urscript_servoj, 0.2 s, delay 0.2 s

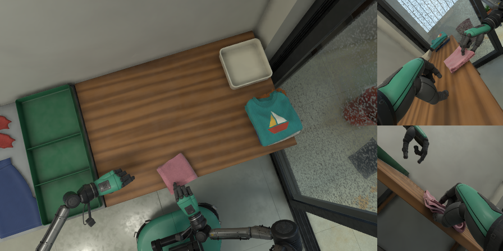R joints 31 55 -92 117 -75 -72 112, 404 -119 17, 81 8 -57, 56 18 81, 8, tips 15 30 124, 15 63 125, 6 43 72, -10 40 64, -21 39 58. L joints 68 50 -77 92 129 -44 -76, 498 61 94, 9 -40 -91, -5 91 -41, 21, tips 15 -21 125, 15 -72 125, 6 -43 75, -10 -40 66, -22 -39 60. Torso joints 248. Base. Camera 465 -191 1164, 16 -5 -99, -32 -95 0
servoj([0.5489, 0.9650, -1.5971, 2.0486, -1.3109, -1.2551, 1.9590]) # right
rq_move(233) # right
set_thumb([0.015, 0.030, 0.124]) # right
set_index([0.015, 0.063, 0.125]) # right
set_middle([0.006, 0.043, 0.072]) # right
set_ring([-0.010, 0.040, 0.064]) # right
set_little([-0.021, 0.039, 0.058]) # right
servoj([1.1915, 0.8794, -1.3517, 1.6101, 2.2515, -0.7747, -1.3271]) # left
rq_move(198) # left
set_thumb([0.015, -0.021, 0.125]) # left
set_index([0.015, -0.072, 0.125]) # left
set_middle([0.006, -0.043, 0.075]) # left
set_ring([-0.010, -0.040, 0.066]) # left
set_little([-0.022, -0.039, 0.060]) # left
set_torso([0.248])
set_base([0.000, 0.000, 0.0000])

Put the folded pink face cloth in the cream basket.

servoj([0.5939, 1.0419, -1.5417, 2.2206, -0.9652, -1.1519, 1.7169]) # right
rq_move(234) # right
set_thumb([0.015, 0.029, 0.124]) # right
set_index([0.015, 0.062, 0.125]) # right
rq_move(197) # left
set_little([-0.021, -0.039, 0.059]) # left
set_base([0.000, 0.000, 0.0001])
